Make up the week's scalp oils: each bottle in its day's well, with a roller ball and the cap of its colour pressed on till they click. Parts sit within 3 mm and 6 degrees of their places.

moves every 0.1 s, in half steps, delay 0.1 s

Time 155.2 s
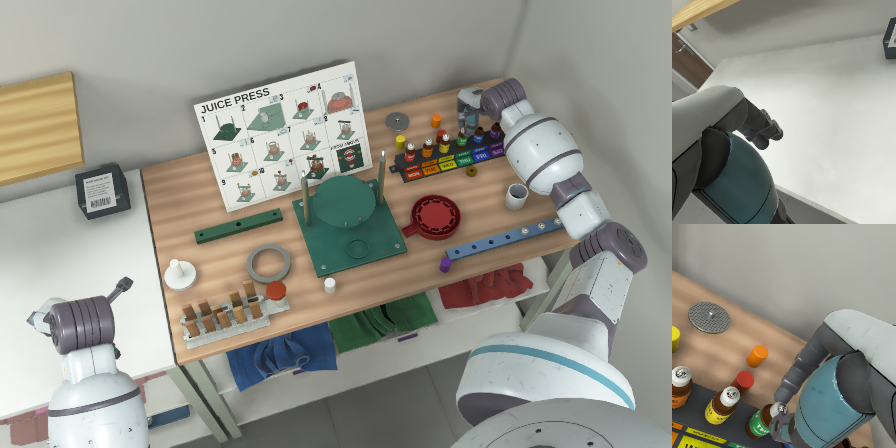C558 R587824537500600500482500598004t519540653i525572655m508557576e638777407 L374778365500600501591500459119t521514652i530370654m506370654e425771252

hold
hold
hold
R500510498
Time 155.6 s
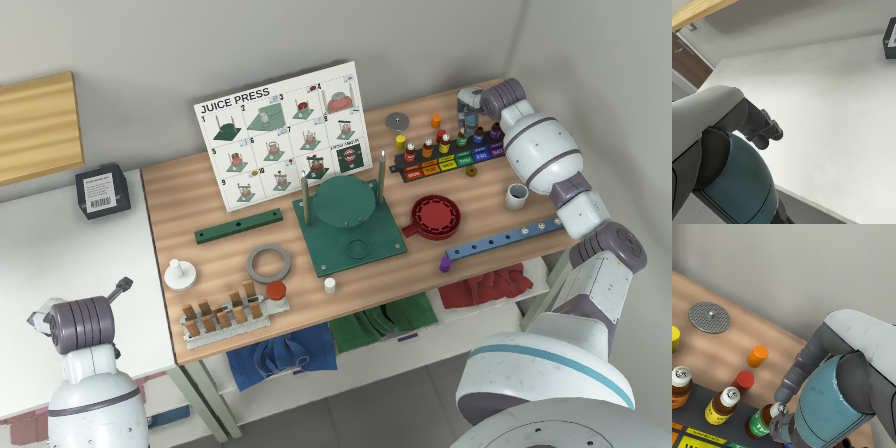C558 R587824537500600500482500598004t519540653i525572655m509556578e638777407 L374778366500600500591500459119t521514652i530370654m506370654e425771252

R500520500t502511497i501490497
R500520500t500504499i500496499
Rt500499500i500501500
hold
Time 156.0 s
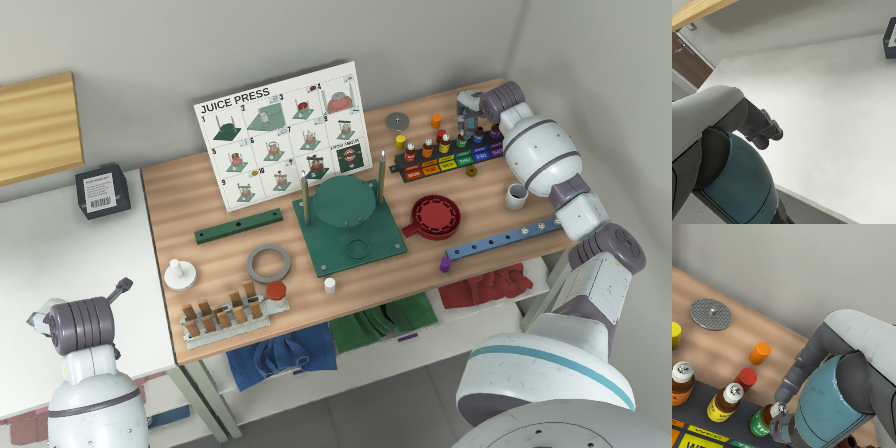C558 R587826537500600500482500598004t518539653i525572655m509556578e637778407 L374778365500600501591500459119t521514652i530370654m506370654e425771252

Ri500501500
Rt501499500
Rt501497500i500503500
Rt502493500i499508499m500499504
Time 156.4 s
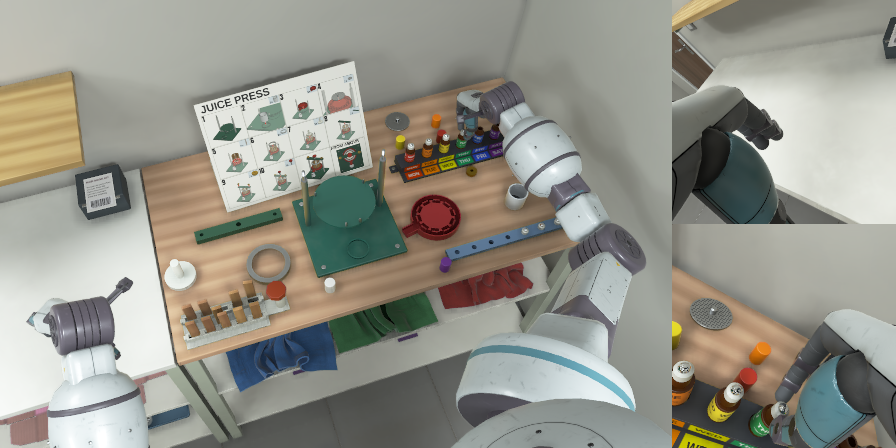C558 R587826537500600500482500598007t518538653i525574655m509556578e637778407 L374778365500600501591500459119t521514652i530370654m506370654e425771252

Rt502495500i498508499m500498508
Rt502499500i498505500m500498509
R502498500t501501500i499502500m500499509
R502486500t501500500i500501500m500500503
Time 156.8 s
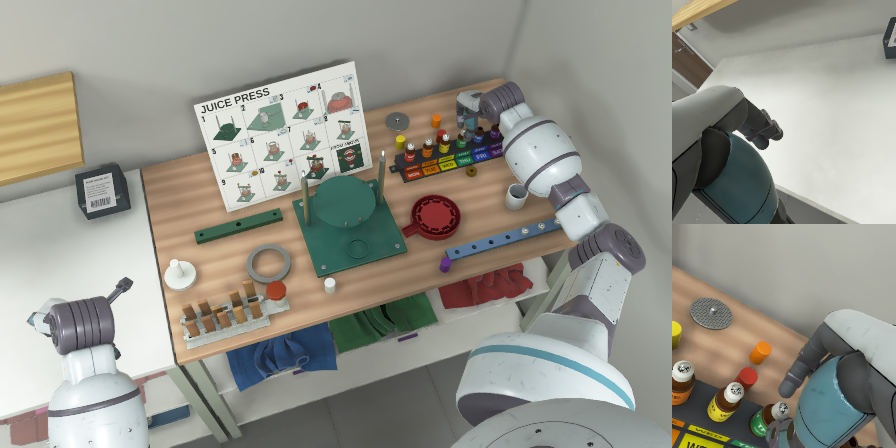C558 R587827537500600500482500598014t520533653i523582655m509553586e637778407 L374778365500600501591500459119t521514652i530370654m506370654e425771252

R500470498t501501500i500499500m500500503e508486504
R502442490i500500501m500500503e516482500
R506426478e524484492
R514434450m500501502
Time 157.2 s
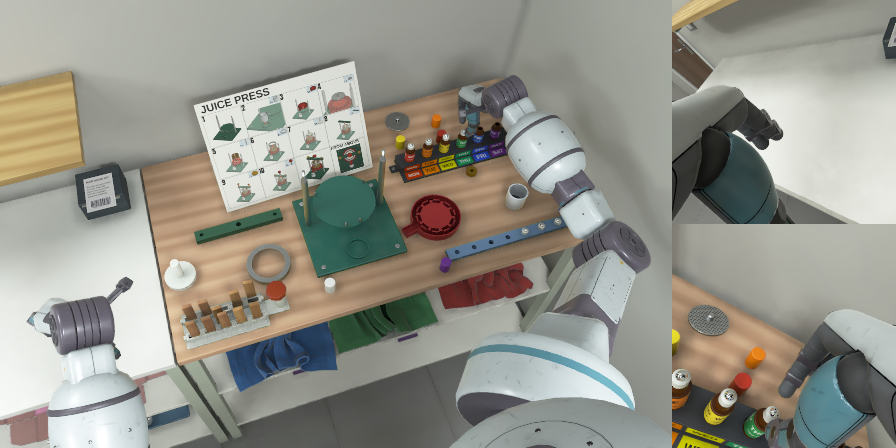C558 R587819536500600500482500598013t521534653i523582655m509553591e639776407 L374778366500600500591500459119t521514652i530370654m506370654e425771252

R524460424498496500500i500500499m500501501
R534486406
R544500398498494500500
R552510396498494500500
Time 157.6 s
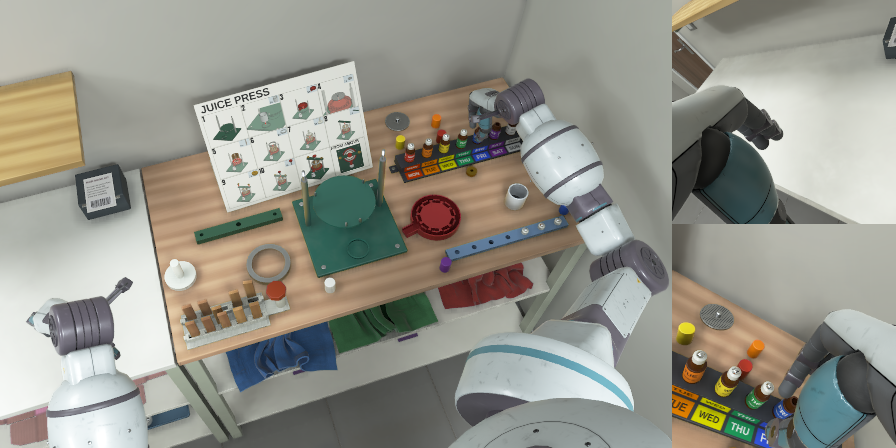C558 R592811521500600501480499598013t521534653i523582654m509554592e647779398 L374778365500600501591500459119t521514652i530370654m506370654e425771252

R556512398498494500500e554530404
R558516400498494500500
R558518398498494502500
R558526398
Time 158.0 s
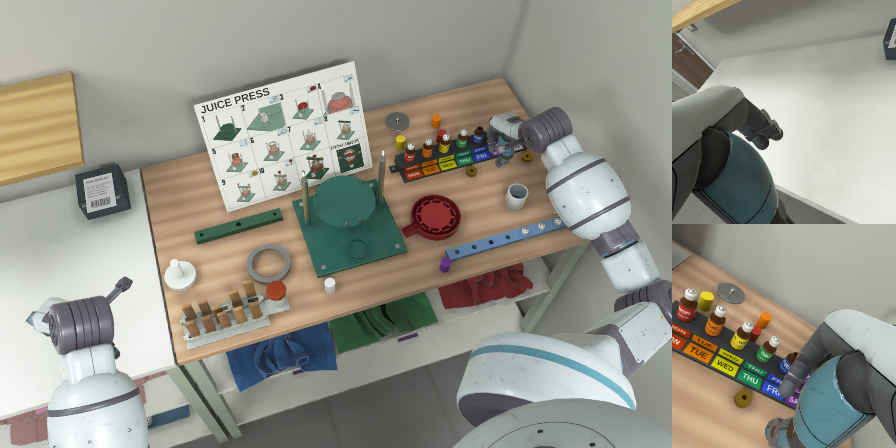C558 R605814498500600501476499597013t521534653i523582654m509554592e660788374 L374778365500600501591500459119t521514652i530370654m506370654e426770252

R554530400498498500500
R552534400
R550538400
R546542408
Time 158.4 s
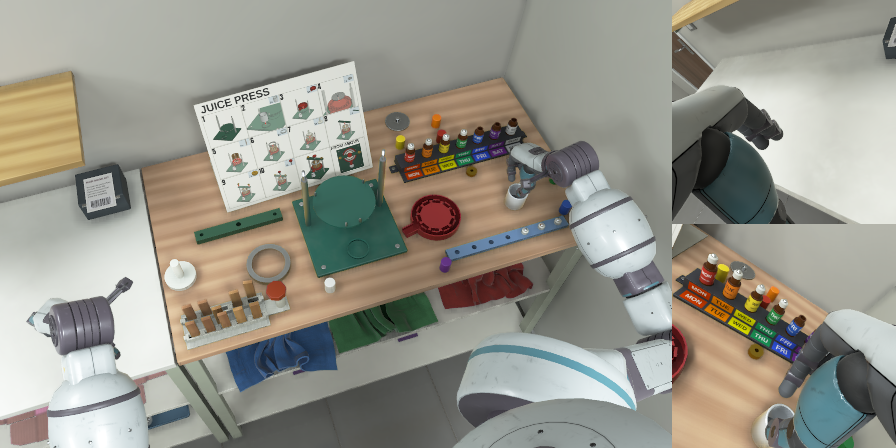C558 R614819481500600501475499597013t521534653i523582654m509554592e665792357 L374778365500600501591500459119t521514652i530370654m506370654e426770252

R538544422
R526544444
R516540464
R508530482
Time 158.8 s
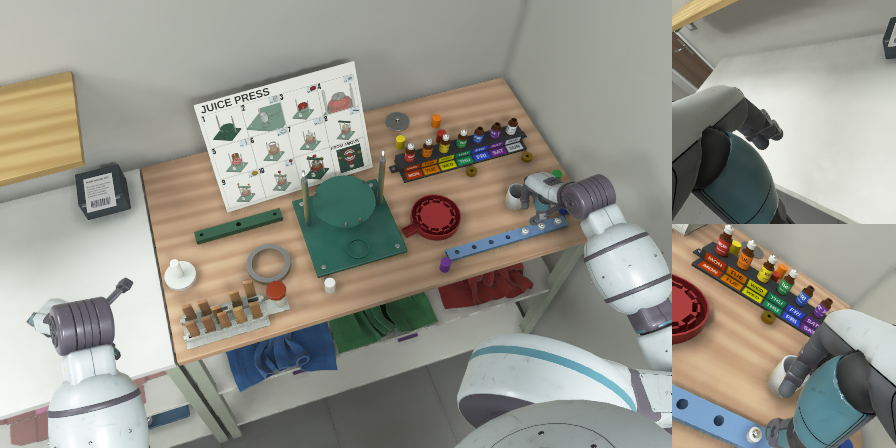C558 R621827467500600501475499597013t521534653i523582654m509554592e667796339 L374778365500600501591500459119t521514652i530370654m506370654e426770252

R504520492
hold
hold
hold
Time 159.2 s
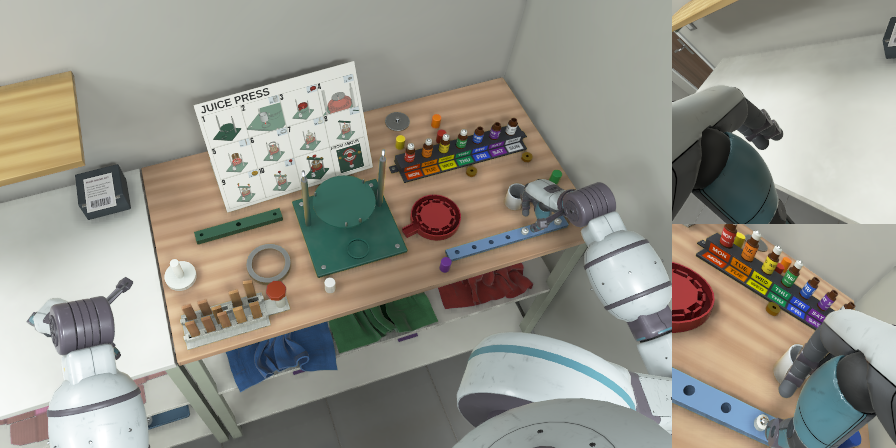C558 R622830465500600500475500597013t521534653i523582654m509554592e667797335 L374778365500600500591500459119t521514652i530370654m506370654e426770252

R502516502
R502532504
R502546502
R502548502
R502544500
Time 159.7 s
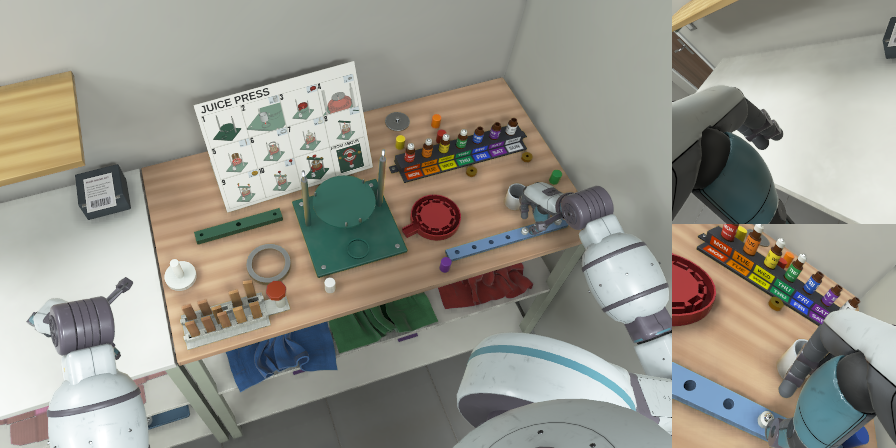C558 R622837465500600500475500597013t521534653i523582654m509554592e665799334 L374778365500600500591500459119t521514652i530370654m506370654e426770252

R500534500
R500522498
R500512500
R500506500
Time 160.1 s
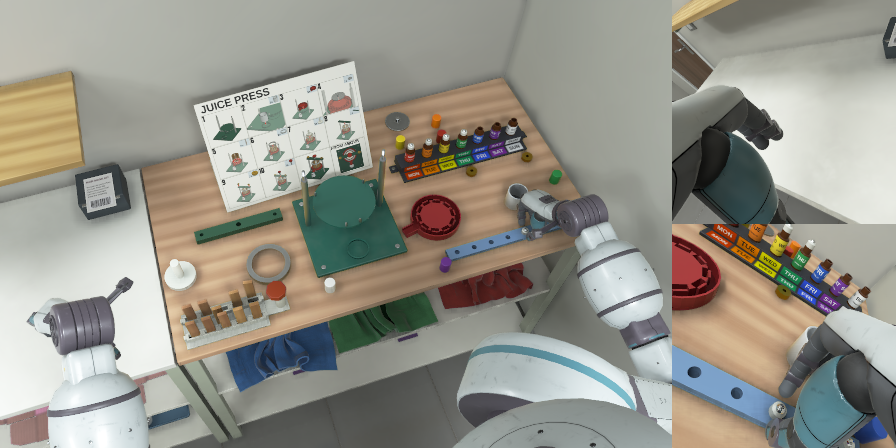C558 R623843465500600500475500597013t521534653i523582654m509554592e664801333 L374778365500600500591500459119t521514652i530370654m506370654e426770252

hold
R500500500
Rt500501500
Rt500504500i500497500
Rt500504500
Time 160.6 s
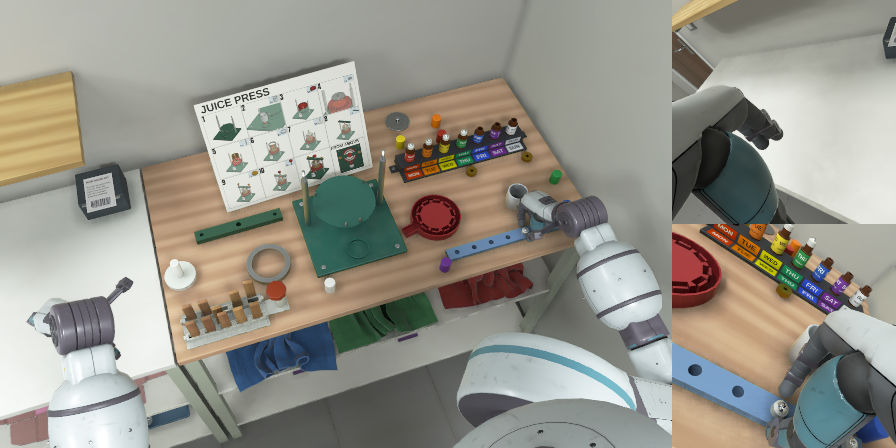C558 R623843465500600500475500597012t521536653i523582654m509554592e664801333 L374778365500600500591500459119t521514652i530370654m506370654e426770252

Rt500504500
Rt500504500i500497500
Rt500504500i500497500
Rt500504500i500497500
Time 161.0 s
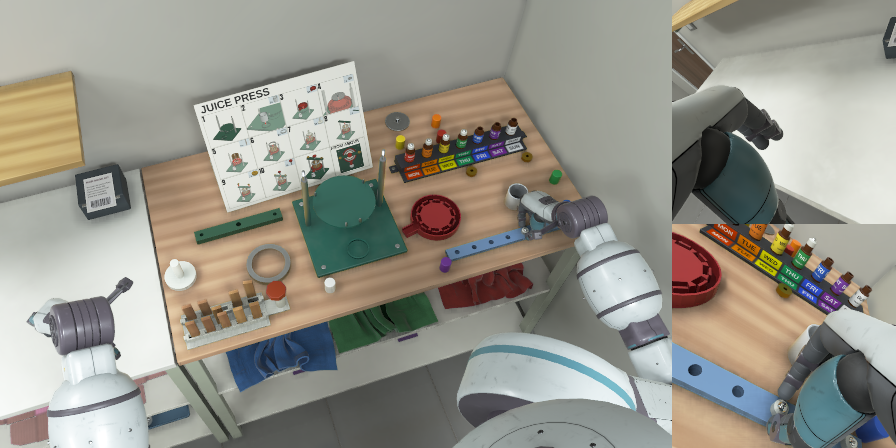C558 R623843465500600500475500597006t521540653i523578655m509554592e664801333 L374778365500600500591500459119t521514652i530370654m506370654e426770252

Rt500504500i500497500
Rt500499500i501496501
Rt500503499i500498500
Rt501508498i501494498m500500497
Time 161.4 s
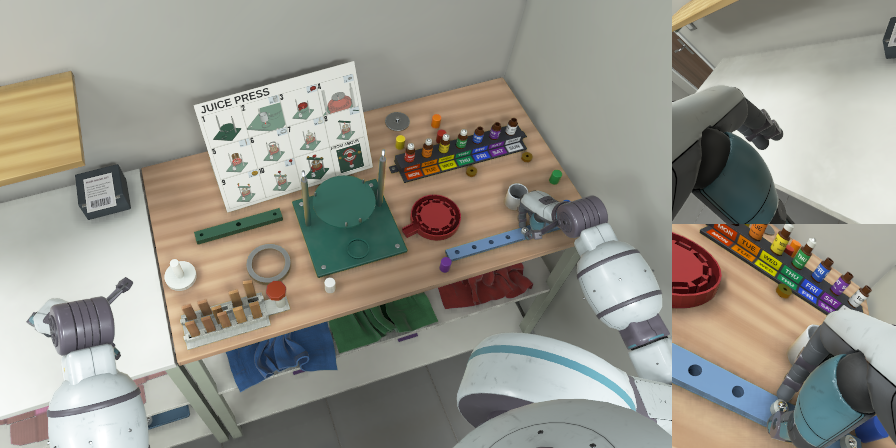C558 R623843465500600500475500597005t521540654i524576656m509554592e664801333 L374778365500600501591500459119t521514652i530370654m506370654e426770252

Rt501513496i501491496m500499496
hold
Rt501513497i502490497m500500496
Ri502489497m500500496
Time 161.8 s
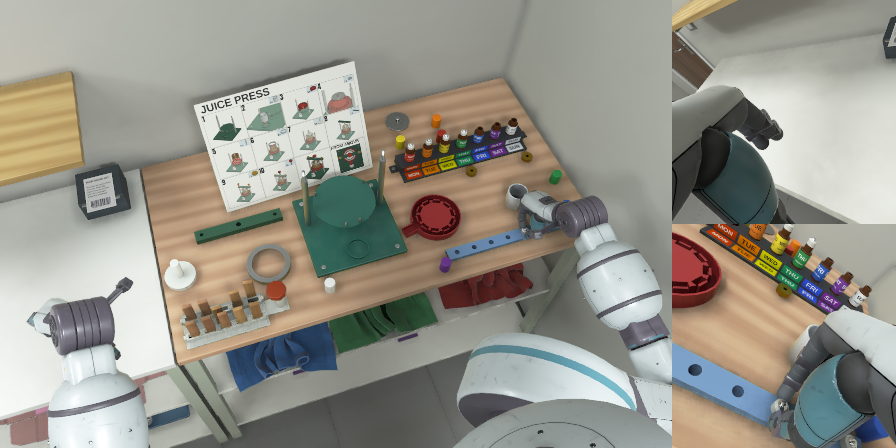C558 R623843465500600500475500597002t521543653i524576654m509554588e664801333 L374778365500600501591500459119t521514652i530370654m506370654e426770252

Rt502511497m500500496
Rm500500496
hold
R500498500m500500496
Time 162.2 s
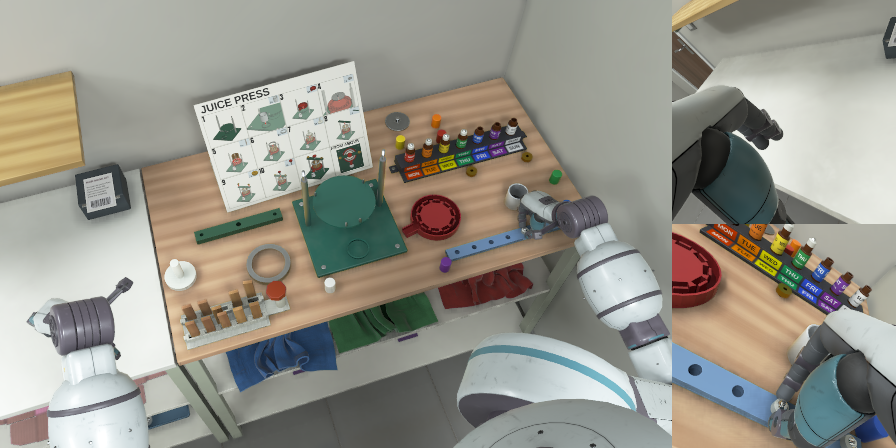C558 R623843465500600500475500597002t521543653i524576655m509554583e664801333 L374778365500600501591500459119t521514652i530370654m506370654e426770252

R500492500
R500482502
R498468502m500501498
R498448508500502500500
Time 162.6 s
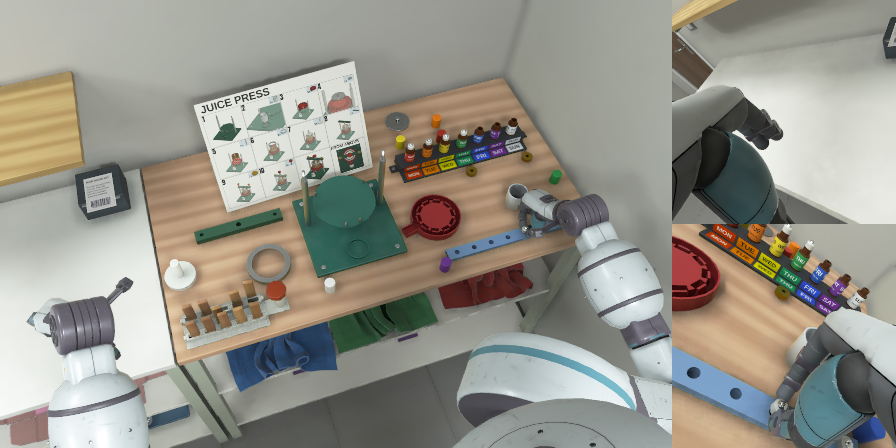C558 R623841466500600500475500597002t521543653i524576655m509554580e664800333 L374778365500600500591500459119t521514652i530370654m506370654e426770252

R496426516498506500500
R490412534498510500500
R482412554500512500500
R476422574500514500500
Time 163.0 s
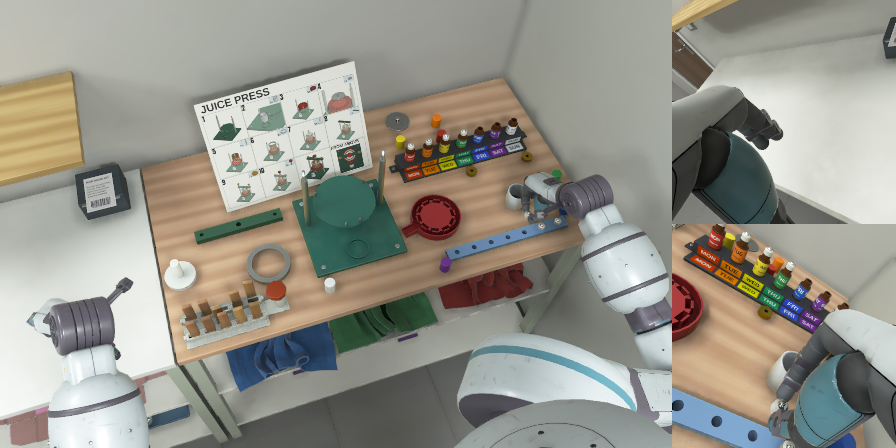C558 R621826470500600500479500598002t521543653i524576655m509555579e666797339 L374778365500600501591500459119t521514652i530370654m506370654e426770252

R474436588500516500500
R472448598500516500500
R474460602500516500500
R476468606500516498500
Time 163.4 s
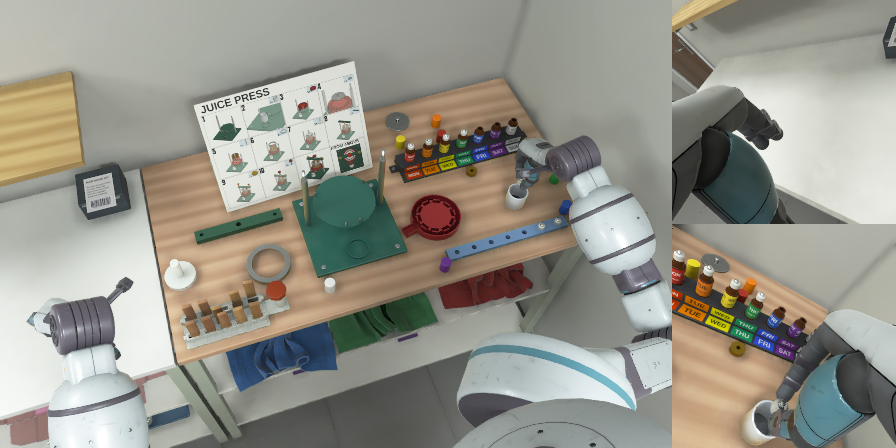C558 R616814488499600499490501599002t521543653i524576655m509555579e663793359 L374778365500600500591500459119t521514652i530370654m506370654e426770252

R478478608502516498500
R476486610502516498500e464466598
R474494608502516500500
R470496608502514498500
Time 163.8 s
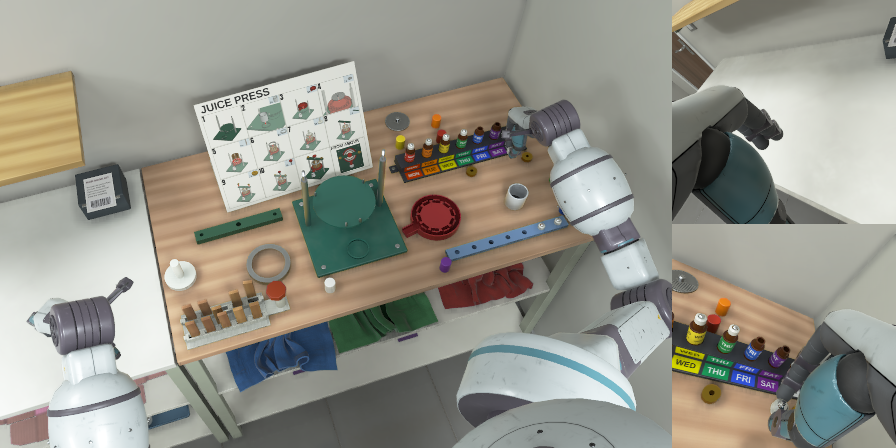C558 R610810512500600499502501600002t521543653i524576655m509555579e654785385 L374779365500600500591500459119t521514652i530370654m506370654e425771252

R466500608502514500500
R462502602502512498500
R462510592502512498500
R466514574504508498500
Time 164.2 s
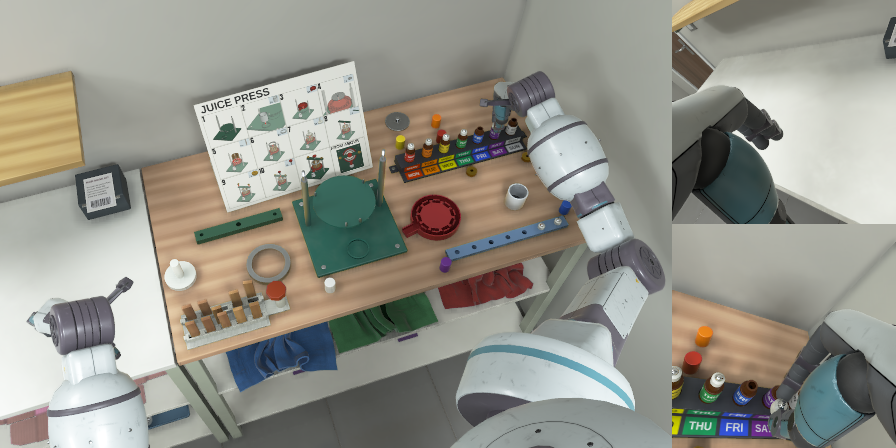C558 R604810530500600498510502599002t521543653i524576655m509555579e646780399 L374778365500600500591500459119t521514652i530370654m506370654e425771252

R474518554504506500500
R484520532
R492518516
R498514504
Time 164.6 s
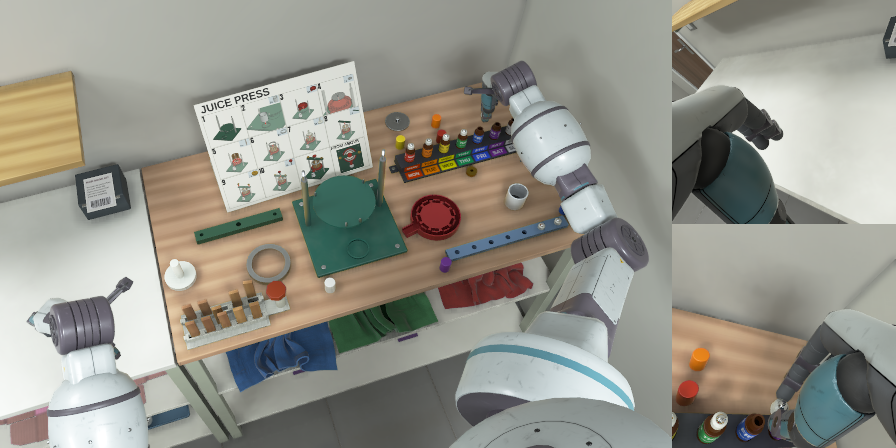C558 R599813540500600499514501599002t521543653i524576655m509555579e638775408 L374778366500600500591500459119t521514652i530370654m506370654e425771252

hold
hold
R500502500
Rt503511497i501489497m500501499
hold
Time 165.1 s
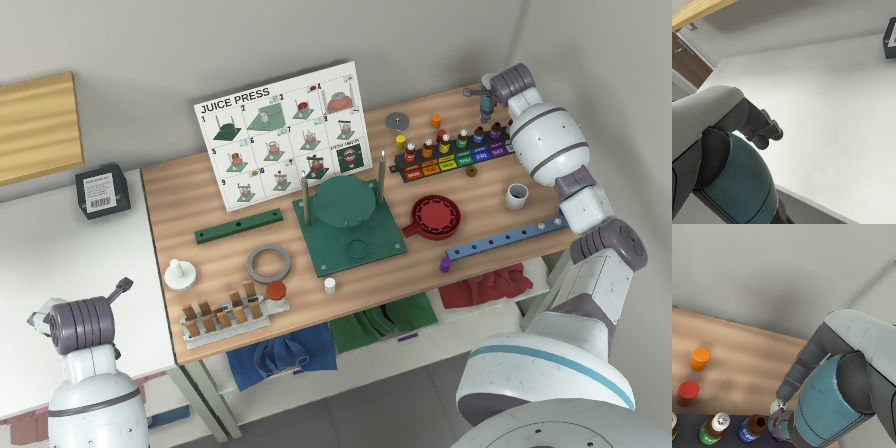C558 R599814540500600500514500599002t521543653i524576655m509555579e638775408 L374778365500600501591500459119t521514652i530370654m506370654e425771252

hold
R502514500e504498498
R502530500
R502540500
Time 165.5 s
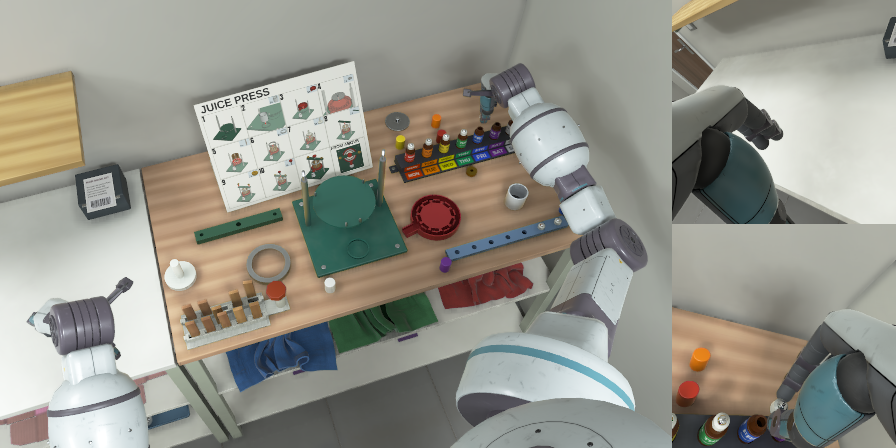C558 R599816540500600500514500599003t522543653i524576655m509556578e638775408 L374778365500600501591500459119t521514652i530370654m506370654e425771252

R502538500
R502530500
R500522500
R498514500
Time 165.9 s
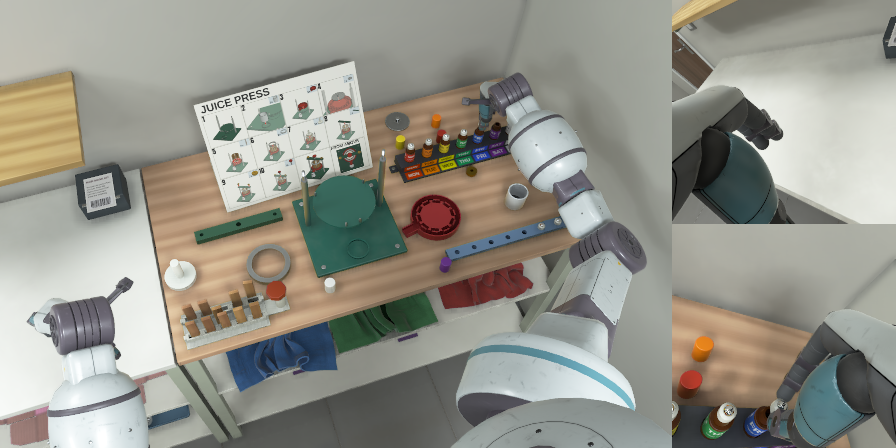C558 R600823540500600500514500599003t522543653i524576655m509556578e637778407 L374778366500600500591500459119t521514652i530370654m506370654e425771252

R500512500
R500510500
R500508500
R500506500
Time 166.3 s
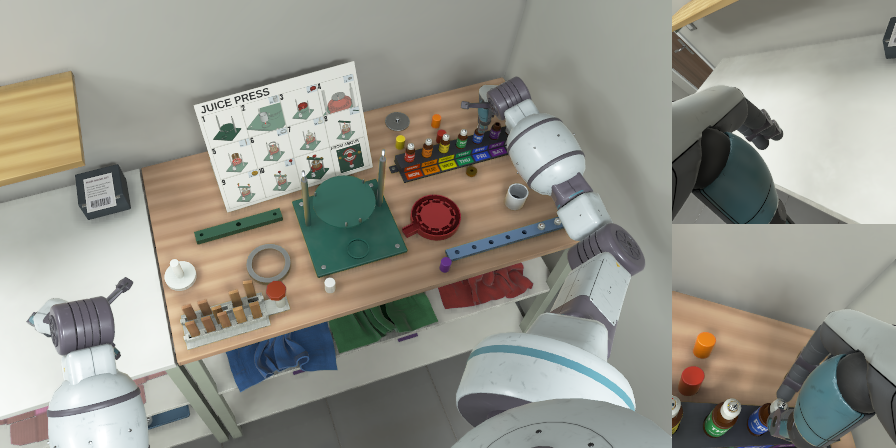C558 R599825540500600500514500599003t522543653i524576655m509556578e637778407 L374778365500600500591500459119t521514652i530370654m506370654e425771252

hold
hold
hold
R500504500t502520493i503480493m500500502
R500508500t504532487i506469487
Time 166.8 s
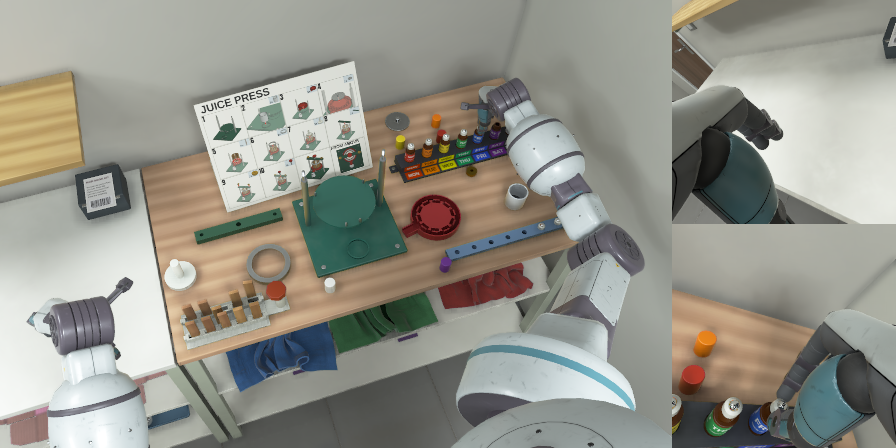C558 R599826540500600500514500599002t522543653i524576655m509556578e637779407 L374778365500600501591500459119t521514652i530370654m506370654e425771252

R500512500t504535485i506466484m500500501
R500516500t505535485i507466484
R500522500m500500499
R502528500
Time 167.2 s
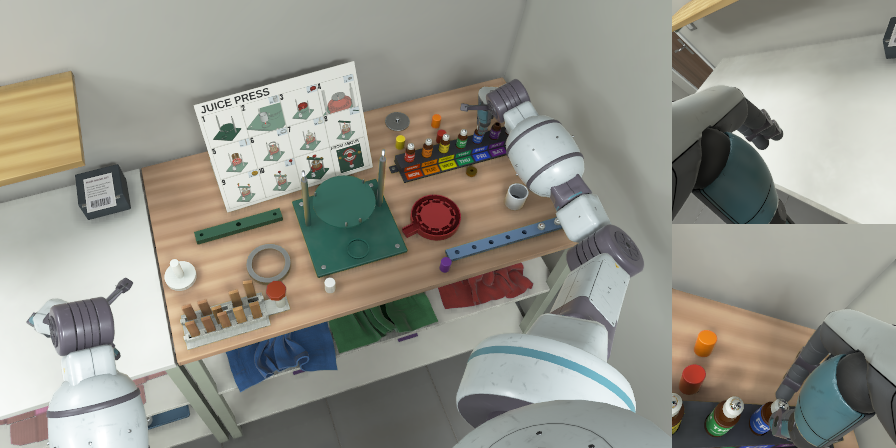C558 R599826540500600501514499599001t520544653i524574654m509556579e636779407 L374778365500600501591500459119t521514652i530370654m506370654e425771252

R502534500
R504536500t506535485
R504536500
hold
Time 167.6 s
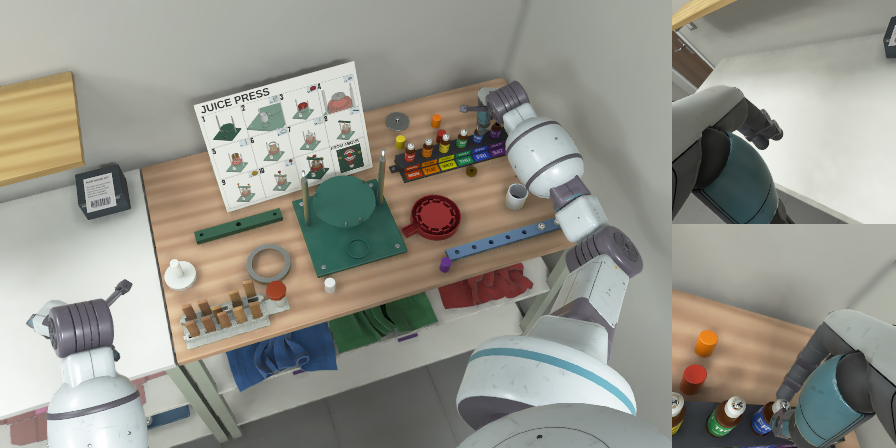C558 R599827541500600501514499599001t519544653i524574654m509556579e636779407 L374779365500600501591500459119t521514652i530370654m506370654e426771252

hold
R504516500t506530488i505472488
R504498500t506525491i504477491
R502488500t505521493i502481493m500501498
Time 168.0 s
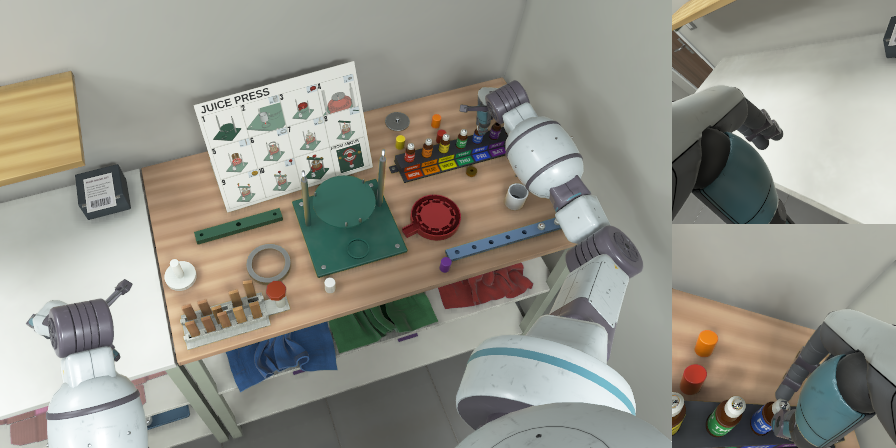C558 R599827540500600501514499599000t518544652i527574654m509556579e636779407 L374779365500600501591500459119t521514652i530370654m506370654e425771252

R500480500t506513496i498488496
R500480498m500500499
hold
hold
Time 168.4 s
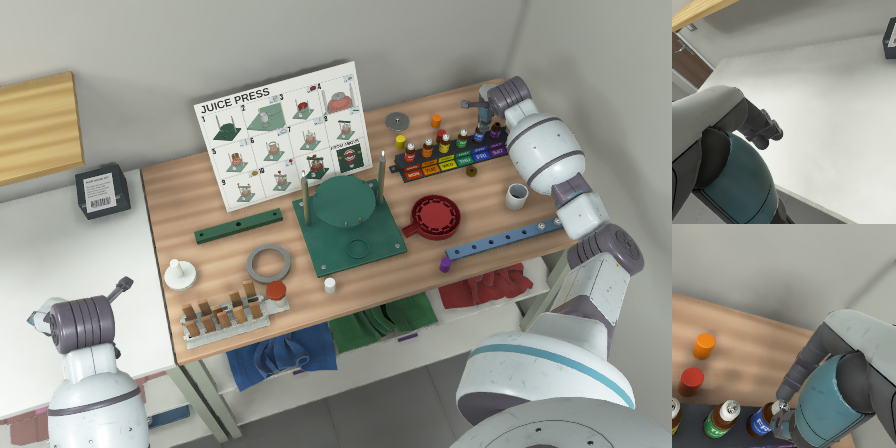C558 R599824540500600500514500599002t519543653i524575654m509556577e637779407 L374778366500600501591500459119t521514652i530370654m506370654e425771252

R500500502
hold
hold
hold
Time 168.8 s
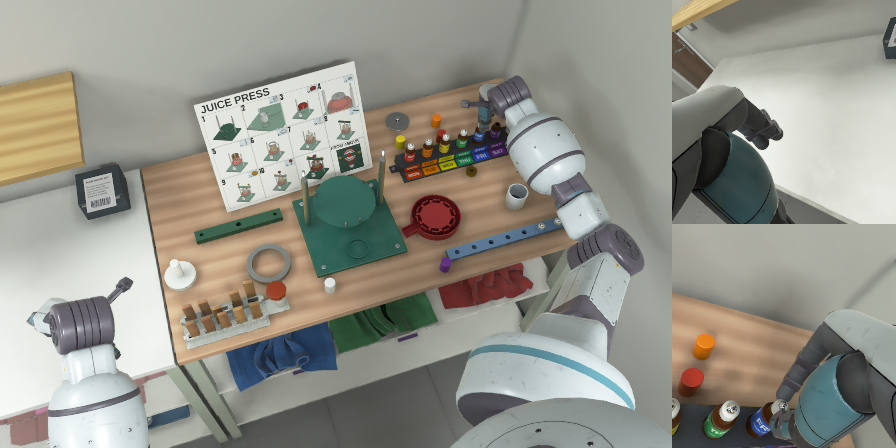C558 R599824541500600500514500599002t519543653i524575654m509556577e637778407 L374778366500600500591500459119t521514652i530370654m506370654e425771252

R500510498e504496500
R500520500t502511497i501490497m500500501
R500520500t501504499i501497499
Rt500499500i500501500m500500499
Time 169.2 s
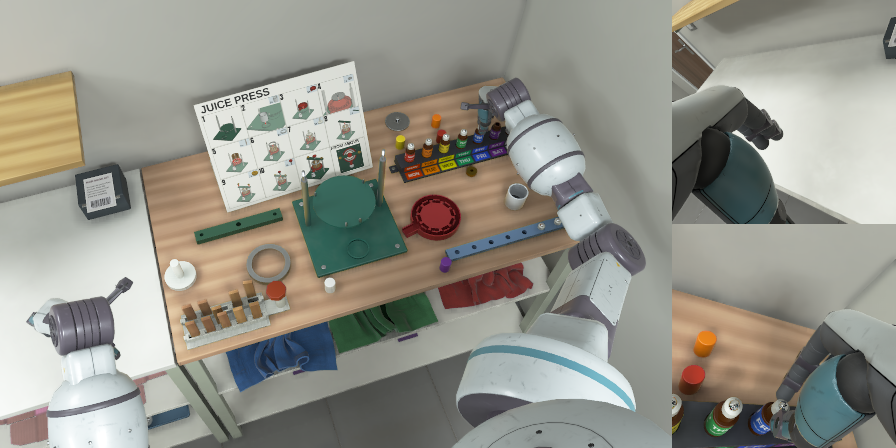C558 R599826540500600500514500599003t519543653i524575655m509556578e637778407 L374778365500600501591500459119t521514652i530370654m506370654e425771252

Rm500500499
hold
Rt501499500i500501500
Rt501497500i500503500
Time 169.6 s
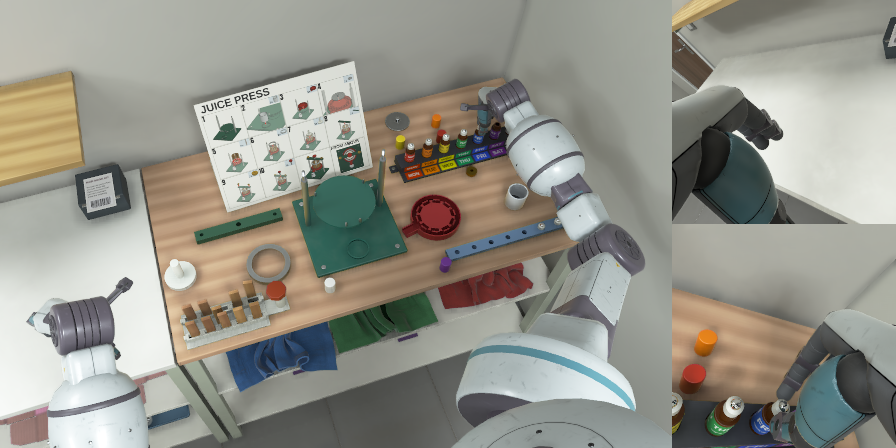C558 R599826540500600500514500599005t519541653i524577655m509556577e637778407 L374778365500600501591500459119t521514652i530370654m506370654e425771252

Rt501493500i499506500m500499505
Rt502494500m500499507
Ri499502500m499501509
R500496500t501498500i499500500m499500507
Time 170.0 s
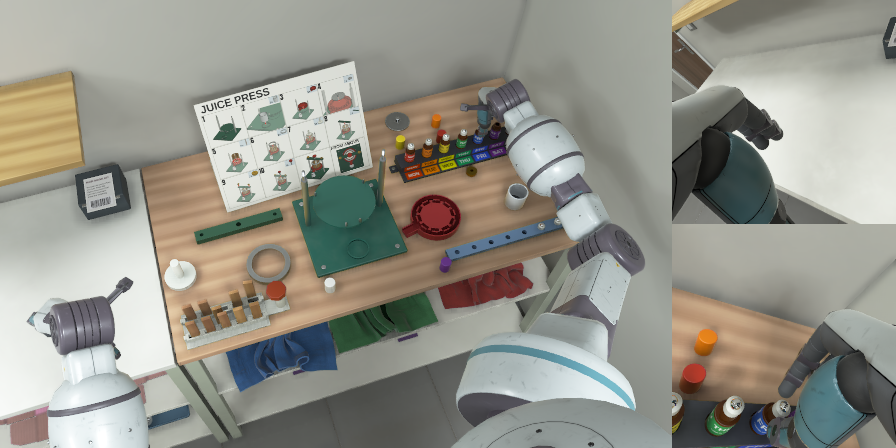C558 R599827540500600500514500599014t521535653i523582655m509555584e637778407 L374778365500600500591500459119t521514652i530370654m506370654e425771252

R500484500i499500500
R502466498m500500503
R504438492500496500500i500499500m500500503
R506420482500490500500i500499500
